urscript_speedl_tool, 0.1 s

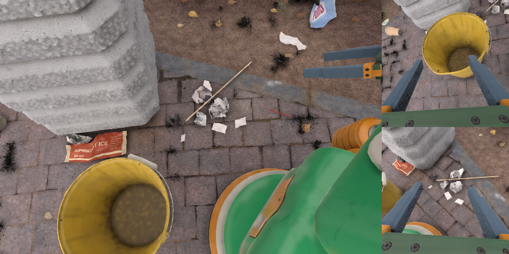R 250 380 285, -63 65 42, 71 28 64, 80. L -164 410 -163, -28 63 72, 95 29 12, 80. Camera 846, -3 93 37, 100 4 0

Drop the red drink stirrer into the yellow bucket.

speedl(in_tool([-0.074, 0.028, 0.068, 0.00, 0.00, 0.00]), a=5) # right
rq_move(0) # right
speedl(in_tool([-0.072, 0.029, 0.063, 0.00, 0.00, 0.00]), a=5) # left
rq_move(0) # left
